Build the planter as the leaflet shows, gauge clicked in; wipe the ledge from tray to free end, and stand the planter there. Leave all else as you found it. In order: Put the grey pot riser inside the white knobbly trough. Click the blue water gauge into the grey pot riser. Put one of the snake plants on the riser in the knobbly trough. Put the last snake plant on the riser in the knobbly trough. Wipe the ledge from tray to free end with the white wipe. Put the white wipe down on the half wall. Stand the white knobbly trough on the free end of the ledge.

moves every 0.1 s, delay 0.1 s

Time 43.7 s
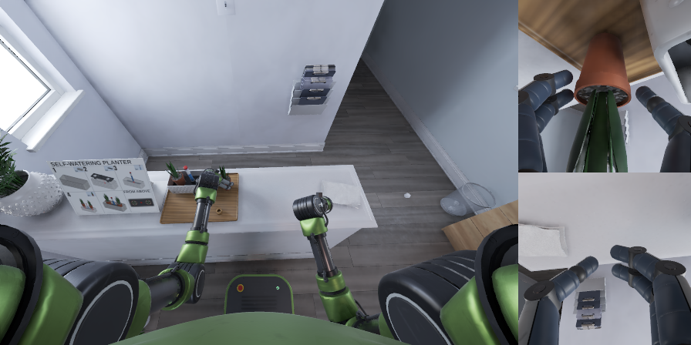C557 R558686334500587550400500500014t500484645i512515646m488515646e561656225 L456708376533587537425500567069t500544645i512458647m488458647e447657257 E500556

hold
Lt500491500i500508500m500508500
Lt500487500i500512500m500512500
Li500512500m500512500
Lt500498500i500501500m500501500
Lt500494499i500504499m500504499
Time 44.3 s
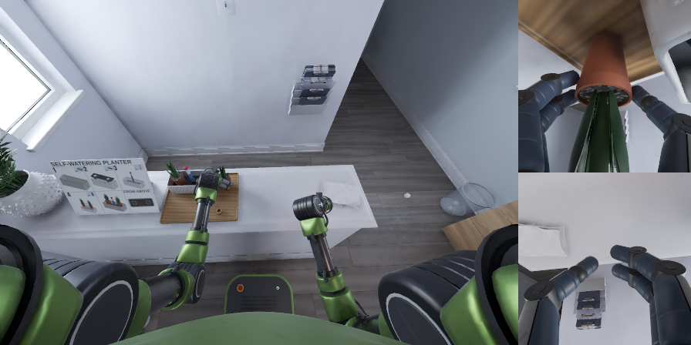C557 R558686334500587550400500500014t500484645i512515646m488515646e561656225 L456708376533587537425500567053t500536645i512465647m488466647e447657257 E500556

Lt500487497i500509498m500509498
Lt500484496i500512497m500512497
Lt500483496i500514497m500514497
L500490499
L499475498
L495461499500497499500
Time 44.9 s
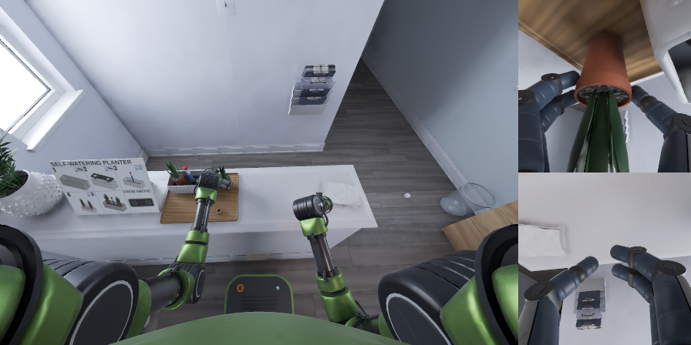C557 R558686334500587550400500500014t500484645i512515646m488515646e561656225 L456707376533587537425500567051t500534645i512466646m488466646e447657257 E500556

L486453499500491499500
L478451501500485500500
L473454502500481500500
L471461502500479500500
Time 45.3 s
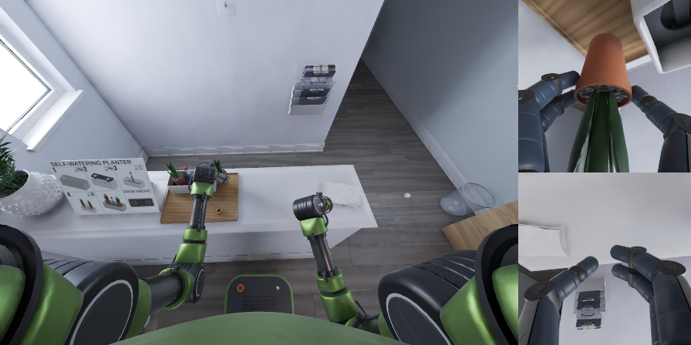C557 R558686334500587550400500500014t500484645i512515646m488515646e561656225 L452693376530586540420500560051t500534645i512466646m488466646e447657257 E500556

L470470502500478500500
L470481503500478500500
L470491503500478500500
L470500503500479500500
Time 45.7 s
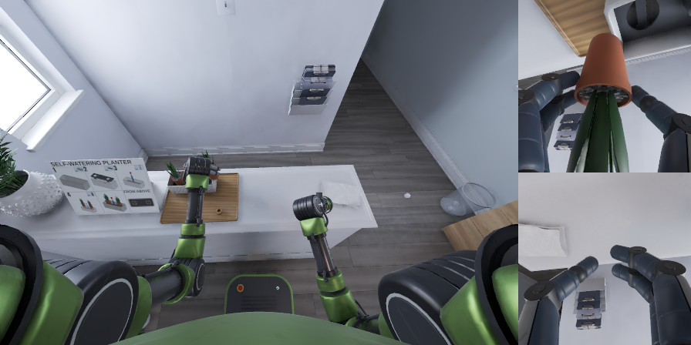C557 R558686334500587550400500500014t500484645i512515646m488515646e561656225 L440681378518586547406500534051t500534645i512466646m488466646e446656262 E500556

L471506502500479500500
L476513502500482500500
L484520501500488501500
L492520500500494501500
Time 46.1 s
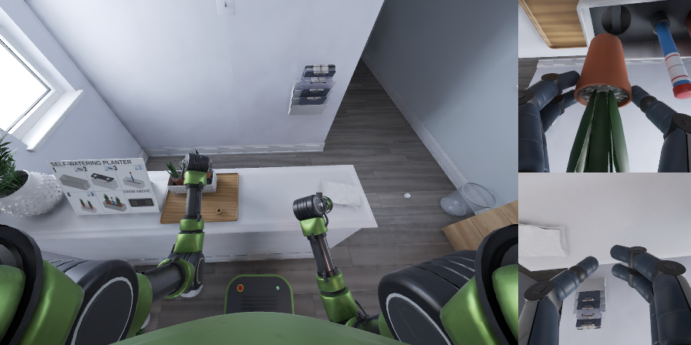C557 R558686334500587550400500500014t500484645i512515646m488515646e561656225 L431684379506586550401501511051t500534645i512466646m488466646e446656265 E500556

L497513499
hold
hold
hold
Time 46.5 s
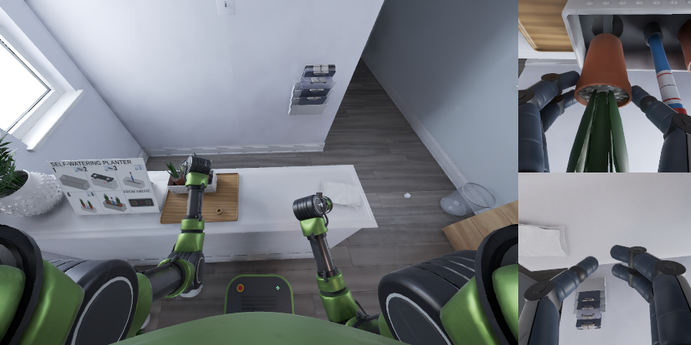C557 R558686334500587550400500500014t500484645i512515646m488515646e561656225 L429689379504586550400500507051t500534645i512466646m488466646e446656264 E500556

L501511500499500500500
L501523501498500500500
L501531501
L501531500
